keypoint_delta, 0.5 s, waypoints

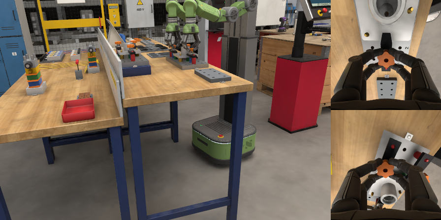R 44 240 1779, 0 100 0, 79 0 62, 12, tips 20 -14 144, 18 14 145, -18 13 144, -18 -15 145. L 145 239 1600, -1 100 0, 97 1 25, 10, tips 20 13 144, 18 -13 144, -18 -15 145, -18 15 144. Base. Camera 1225, -1 37 93, 100 4 0

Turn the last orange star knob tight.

R500496501505499514493500485t498523487i501465479m501467480r501535479 L500498500491500491510500512t499484492i500525486m500528485r500473486 B500500500
